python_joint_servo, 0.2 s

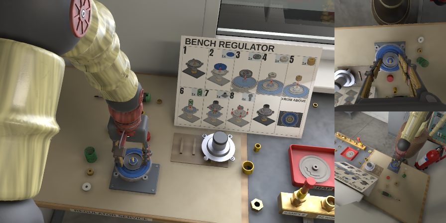R joints 8 4 43 109 0 23 -5, 446 -55 108, 1 0 -100, 5 100 0, 54. Torso joints 253. Camera -37 -179 950, 61 4 -79, 7 -100 1
arm.servo_j([0.135, 0.074, 0.747, 1.903, 0.008, 0.409, -0.087])
arm.gripper.move(0.054)
torso.move(0.253)

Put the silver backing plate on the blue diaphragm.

arm.servo_j([0.136, 0.075, 0.748, 1.902, 0.007, 0.406, -0.088])
arm.gripper.move(0.066)
